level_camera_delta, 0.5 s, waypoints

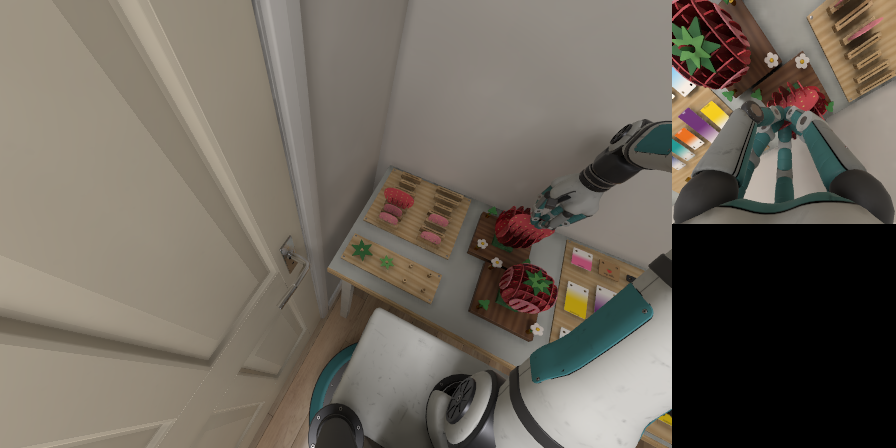R 519 622 367, -13 99 -5, 47 11 87, 10, tips 0 -11 146, 8 -2 149, 7 12 147, -7 12 147, -8 -2 149. Base. Camera 831, 0 87 50, 100 0 0

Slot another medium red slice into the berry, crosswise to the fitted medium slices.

R498524502499501497490t500504498i495505497m498495497r502495497l505505497 B500500500
